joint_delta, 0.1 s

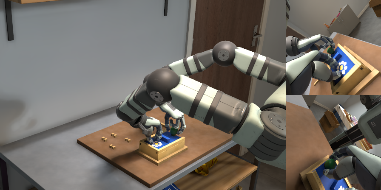R joints 112 -11 12 56 -38 -91 -132, 482 -55 87, 1 1 -100, -99 -11 -1, 32, tips 13 17 105, 20 61 105, 6 61 105, -8 34 55. L joints 114 16 23 80 -28 -45 -85, 508 45 77, -4 -20 -98, 19 96 -21, 14, tips 13 -26 105, 20 -53 105, 6 -52 105, -8 -34 55. Torso joints 734. Base. Camera -125 1116 771, 50 -78 -38, -83 -56 4

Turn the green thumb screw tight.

R503428424480431477388501t500500500i501500500m500500500r500499500 L494499500497500501499503t499503500i500500500m500500500r500500500 T501 B500500500
